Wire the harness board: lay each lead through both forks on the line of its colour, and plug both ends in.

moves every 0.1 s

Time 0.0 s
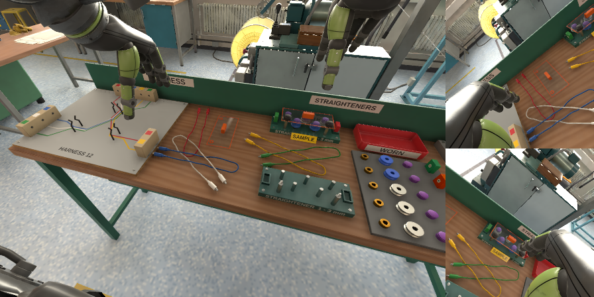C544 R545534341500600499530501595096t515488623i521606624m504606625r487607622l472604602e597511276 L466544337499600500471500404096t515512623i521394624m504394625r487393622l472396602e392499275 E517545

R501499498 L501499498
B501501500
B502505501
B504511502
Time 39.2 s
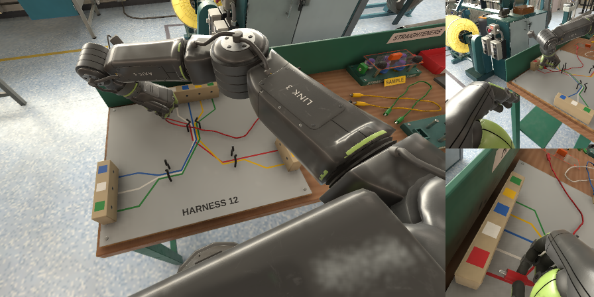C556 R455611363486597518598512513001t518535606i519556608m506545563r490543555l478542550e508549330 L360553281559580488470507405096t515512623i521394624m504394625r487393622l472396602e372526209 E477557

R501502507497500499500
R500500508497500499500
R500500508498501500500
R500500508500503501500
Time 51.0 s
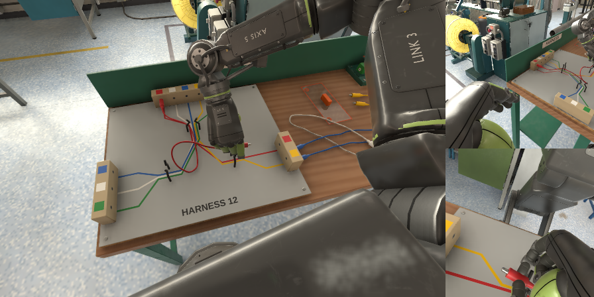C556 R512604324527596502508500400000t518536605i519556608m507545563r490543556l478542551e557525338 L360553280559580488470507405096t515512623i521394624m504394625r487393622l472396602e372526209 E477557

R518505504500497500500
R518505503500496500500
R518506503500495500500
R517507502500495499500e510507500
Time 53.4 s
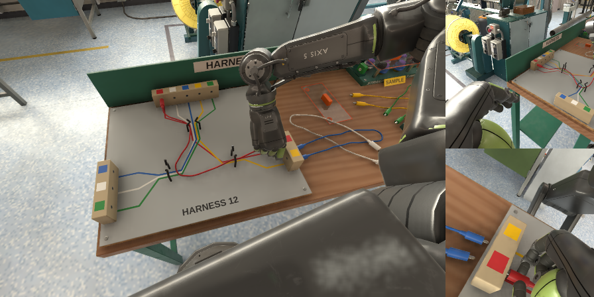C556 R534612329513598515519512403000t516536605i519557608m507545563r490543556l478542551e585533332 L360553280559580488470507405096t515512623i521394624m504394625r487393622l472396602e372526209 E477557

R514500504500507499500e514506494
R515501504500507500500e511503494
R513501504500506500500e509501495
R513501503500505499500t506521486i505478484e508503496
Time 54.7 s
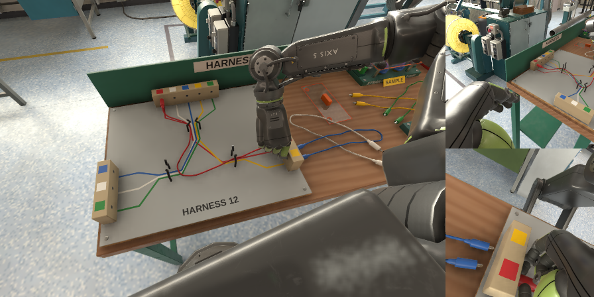C556 R537611330515598514513512402002t510535605i518559608m507545563r490543556l478542551e589535330 L360553281559580487470507405096t515512623i521394624m504394625r487393622l472396602e372526209 E477557

R496492496500494500500t505492501i499508499m500499505r500498503l500498504
R492485496500491501500t506492501m500498507r500499503l500499503
R492480497500487501500t505497501i499503500m500498507r500498507l501498506
R493478499500480500500t503501500m500500506r500500504
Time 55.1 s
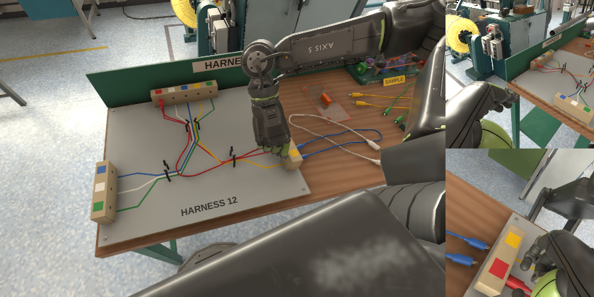C556 R534606329512598516526512404013t516527606i517566608m507543569r490542560l478540554e585532331 L359553280559580488470507405096t515512623i521394624m504394625r487393622l472396602e371526209 E477557

R494479501500474500500i500499500m500500505r500500504l500500503
R494482502500469500500r500500502l500500502e483486505
R495486502499466500500r500500502l500500502e484486504
R495487502499465500500
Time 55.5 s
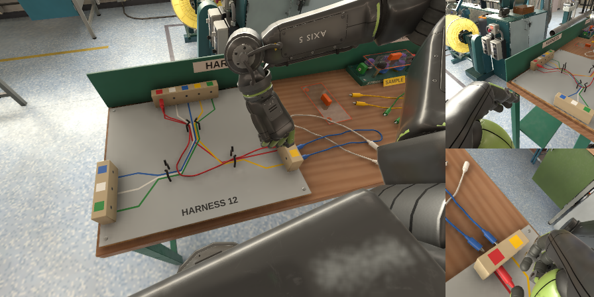C556 R531598330504598519565512425010t517529606i517566608m507543574r490541564l478539558e579526333 L359553280559580487470507405096t515512623i521394624m504394625r487393622l472396602e372526209 E477557

R495487502500465500500r500499501
R495488502500465500500r500499501l501500501
R495489503500465500500e491485498
R494490503500464499500e491481497
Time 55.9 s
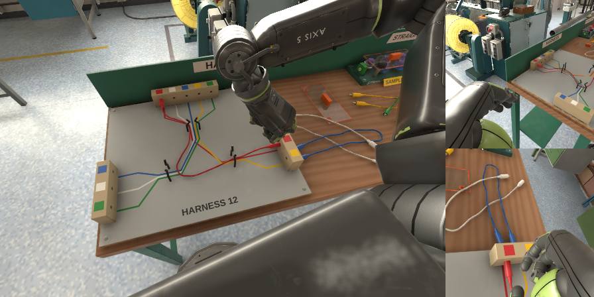C556 R527593331493598517594512469010t517529606i517566608m507543574r490540565l479539559e575522333 L359553280559580487470507405096t515512623i521394624m504394625r487393622l472396602e372526209 E477557

R494492503499464499500r500500501e495487497
R494496503499465499500e500494498
R494498503499465500500e503498498
R494499504500465500500e507501498
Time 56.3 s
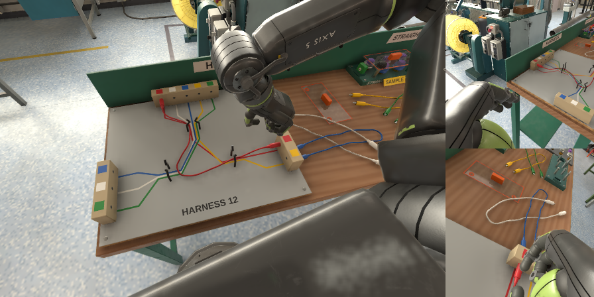C556 R524591333487599510597511523010t517529606i517566608m507543574r490540566l479539560e575518332 L360553280559580487470507405096t515512623i521394624m504394625r487393622l472396602e372526209 E477557

R494499504500465500500e509501496
R493499503500465499500
R493499503500465499500
R493499504500465499500
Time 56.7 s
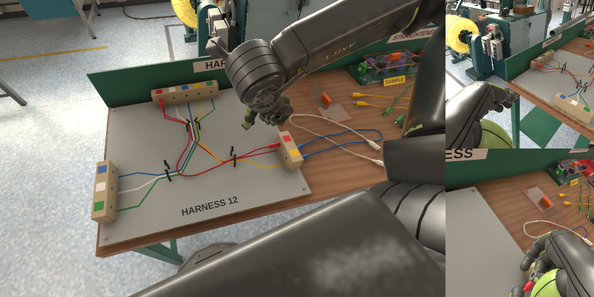C556 R520591334484599501572510569010t517529606i517566608m507543574r490540566l479539560e580519330 L359553280559580488470507405096t515512623i521394624m504394625r487393622l472396602e372526209 E477557

R493499504500464499500
R493499503500464499500
R493499503501465499500
R493499503501465499500
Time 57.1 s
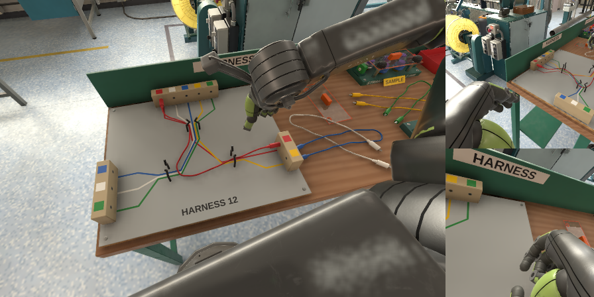C556 R517591335486599494532510594010t517529606i517566608m507543574r490540566l479539560e590524326 L359553280559580487470507405096t515512623i521394624m504394625r487393622l472396602e372526209 E477557

R493500503500464499500
R493500504500464499500
R493499504501465500500
R493499503501465500500e515509489
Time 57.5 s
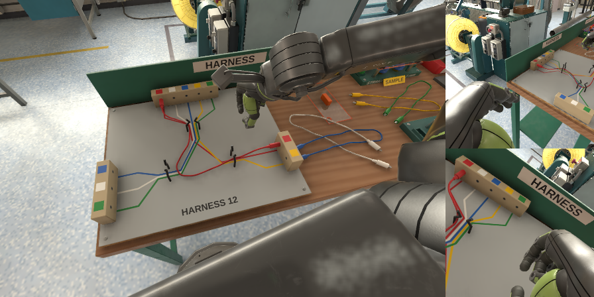C556 R512591337493599488473510596010t517529606i517566608m507543574r490540566l479539560e599529321 L359553281559580487470507405096t515512623i521394624m504394625r487393622l472396602e371526210 E477557

R493499502501464499500e510506492
R492499503501464499500e505504496
R492499503500465500500e501503499
R494499502500469500500e499501501
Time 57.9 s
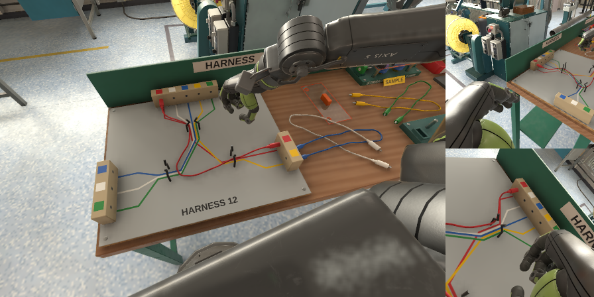C556 R509591338500599487432510572010t517529606i517566608m507543574r490540566l479539560e602531319 L359553281559580487470507405096t515512623i521394624m504394625r487393622l472396602e371526210 E477557

R495499501501473500500
R497500501501480500500
R498500500501488500500
R500499499500494500500
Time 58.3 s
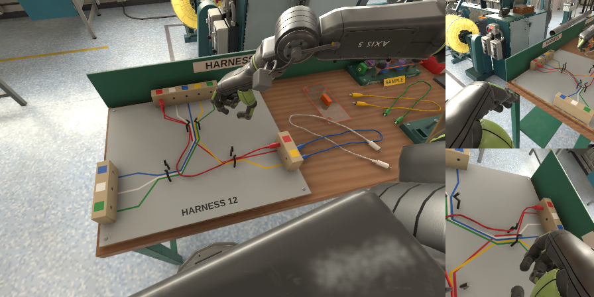C556 R507592339505599488410509543010t517529606i517566608m507543574r490540566l479539560e600532321 L359553280559580487470507405096t515512623i521394624m504394625r487393622l472396602e371526209 E477557

hold
hold
hold
B500498500
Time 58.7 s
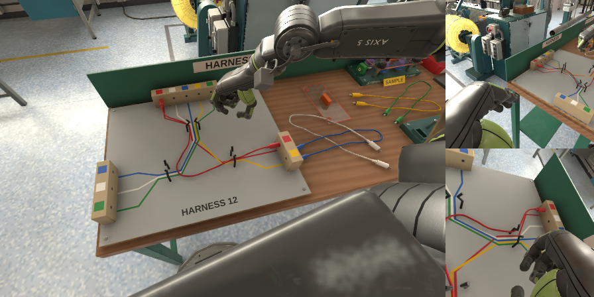C556 R507591339505599488409510541010t517529606i517566608m507543574r490540566l479539560e600532321 L359553280559580488470507405096t515512623i521394624m504394625r487393622l472396602e371526209 E477557

B499493500
B498485500
B497477499
B496470499
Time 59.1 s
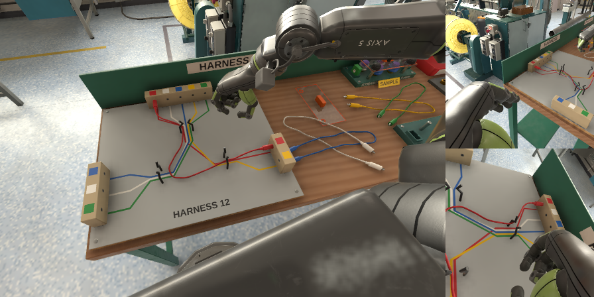C556 R508591340505599488410510541010t517529606i517566608m507543574r490540566l479539560e600532320 L360554281559580487470507405096t515512623i521394624m504394625r487393622l472396602e371526209 E477557

B495463499
B494456499
B493450498
B493446498
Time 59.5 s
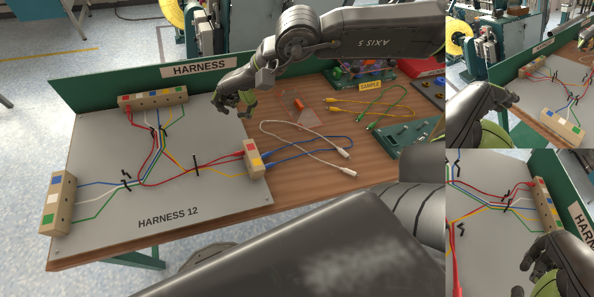C556 R507591339505599488409510541010t517529606i517566608m507543574r490540566l479539560e598532320 L360553281559580487470507405096t515512623i521394624m504394625r487393622l472396602e369526208 E477557

B493442498
B492438498
B491435498
B491433498
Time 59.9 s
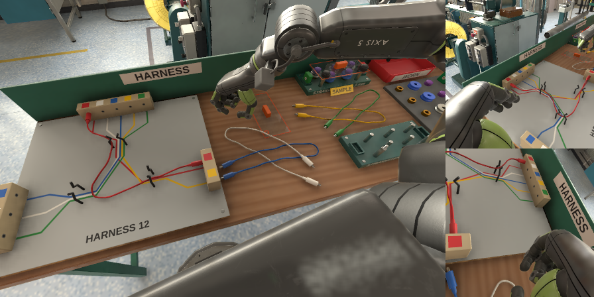C556 R507591339505599488409510541010t517529606i517566608m507543574r490540566l479539560e601532320 L360553281559580487470507405096t515512623i521394624m504394625r487393622l472396602e372526209 E477557

B491432498
B491431497
B491432497
B491435498
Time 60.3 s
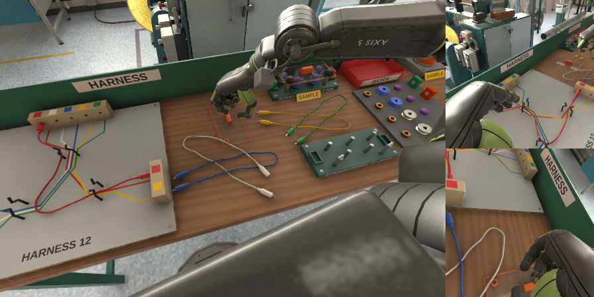C556 R507591339505599488409509541010t517529606i517566608m507543574r490540566l479539560e600532321 L359553280559580487470507405096t515512623i521394624m504394625r487393622l472396602e371526209 E477557

B491437498
B492441498
B493444498
B494450499
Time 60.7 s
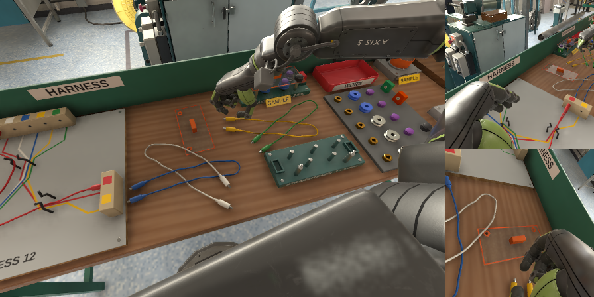C556 R506591339505599488409509541010t517529606i517566608m507543574r490540566l479539560e597532320 L359553280559580487470507405096t515512623i521394624m504394625r487393622l472396602e368526208 E477557

B494455499
B495461499
B496468499
B497476499
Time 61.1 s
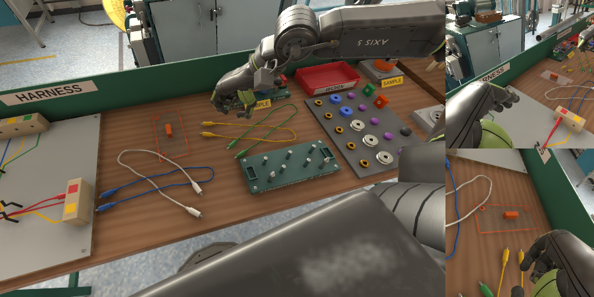C556 R506592339505599488409509541010t517529606i517566608m507543574r490540566l479539560e598532320 L359553280559580487470507405096t515512623i521394624m504394625r487393622l472396602e369526209 E477557

B498483499
B499491500
hold
hold
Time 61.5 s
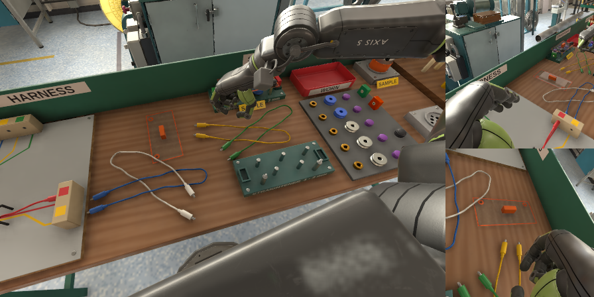C556 R506591339505599488409509541010t517529606i517566608m507543574r490540566l479539560e600532321 L359553280559580487470507405096t515512623i521394624m504394625r487393622l472396602e371526209 E477557

hold
hold
hold
hold
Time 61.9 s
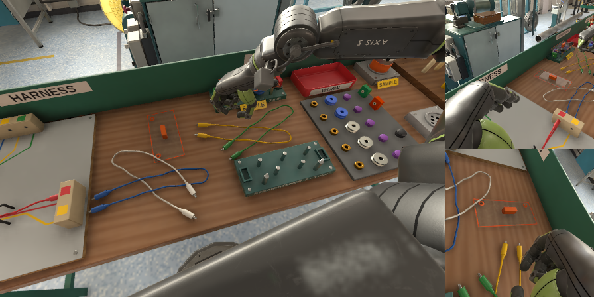C556 R507591339505599488409510541010t517529606i517566608m507543574r490540566l479539560e600532321 L359553280559580487470507405096t515512623i521394624m504394625r487393622l472396602e371526209 E477557

hold
hold
hold
R501505499500500501500
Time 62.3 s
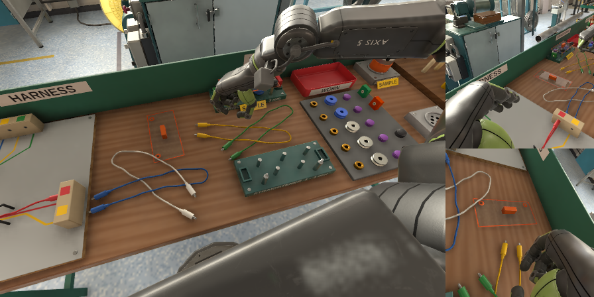C556 R507592339505599488409509541010t517529606i517566608m507543574r490540566l479539560e600532321 L359553280559580488470507405096t515512623i521394624m504394625r487393622l472396602e372526209 E477557

R502512500501500502500
R503522501501500503500
R503530501502501504500
R504535501502501504500
